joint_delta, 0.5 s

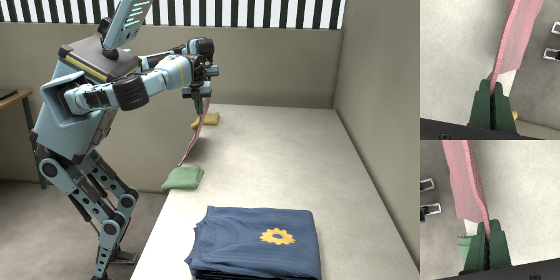R joints 136 34 -91 99 106 -83 -26, 521 -108 1042, 9 21 -97, 100 0 10, 3. L joints 124 38 -74 101 96 -99 -27, 519 163 1041, 10 -12 -99, -100 0 -10, 3. Torso joints 385. Base. Camera 729 -1481 1540, -11 90 -41, 99 12 0

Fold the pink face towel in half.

R475469500413505486446497 L490467493411493495445497 B500500500
